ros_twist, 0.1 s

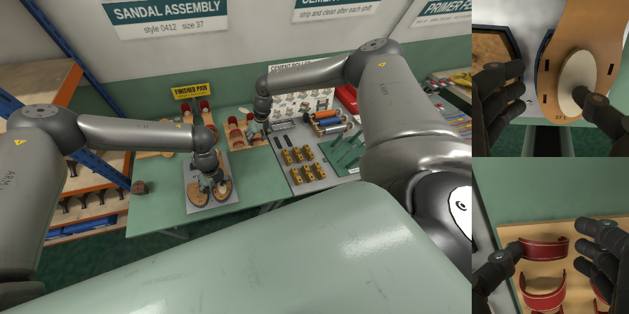R 563 -295 65, 1 -1 -100, 11 99 -1, 51, tips 0 -37 145, 23 32 146, 0 32 146, -23 31 146. L 389 -24 64, 1 -1 -100, -11 -99 1, 46, tips 0 31 143, 23 -33 147, 0 -33 147, -23 -32 146. Base. Head -19 58. Camera 118 -26 709, 50 -17 -85, -33 -94 0

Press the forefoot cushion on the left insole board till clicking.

right_twist: {linear: {x: -0.095, y: 0.127, z: 0.046}, angular: {x: 0.00, y: 0.00, z: 0.00}}
right_gripper: {position: 0.051}
right_thumb: {thumb_x: 0.000, thumb_y: 0.000, thumb_z: 0.000}
right_index: {index_x: 0.000, index_y: 0.000, index_z: 0.000}
right_middle: {middle_x: 0.000, middle_y: 0.000, middle_z: 0.000}
right_ring: {ring_x: 0.000, ring_y: 0.000, ring_z: 0.000}
left_twist: {linear: {x: 0.003, y: 0.002, z: -0.006}, angular: {x: 0.00, y: 0.00, z: 0.00}}
left_gripper: {position: 0.051}
left_thumb: {thumb_x: 0.000, thumb_y: 0.018, thumb_z: 0.015}
left_index: {index_x: 0.000, index_y: 0.000, index_z: 0.000}
left_middle: {middle_x: 0.000, middle_y: 0.000, middle_z: 0.000}
left_ring: {ring_x: 0.000, ring_y: 0.000, ring_z: 0.000}
cmd_vel: {linear: {x: 0.000, y: 0.000}, angular: {z: 0.00}}
head: {pan: 0.00, tilt: 0.00}
